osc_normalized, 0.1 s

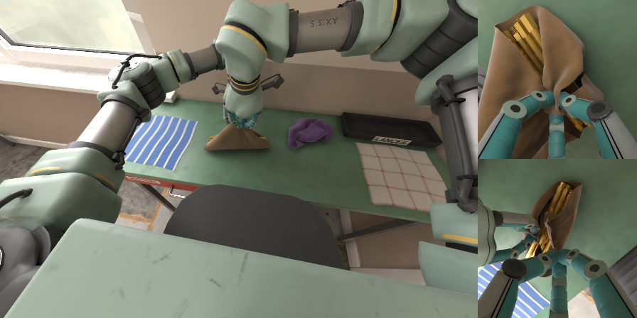R 445 59 915, 26 3 -97, -96 -11 -26, 0, tips 0 -7 147, 7 3 149, -2 4 148. L 518 96 823, -35 -4 -94, 93 11 -35, 0, tips 0 6 147, 7 -6 148, -7 -5 147. Base. Head 10 56. Camera 97 13 1247, 55 10 -83, 17 -99 0

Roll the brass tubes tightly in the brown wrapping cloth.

[0.000, 0.000, 0.000, 0.000, 0.000, 0.000, 0.26, 0.000, 0.000, 0.000, 0.000, 0.000, 0.000, 0.000, 0.000, 0.000, -0.003, -0.002, 0.003, 0.000, 0.000, 0.000, 0.37, 0.000, 0.000, 0.000, 0.000, 0.000, 0.000, 0.000, 0.000, 0.000, 0.000, 0.000, 0.000, 0.000, 0.000]
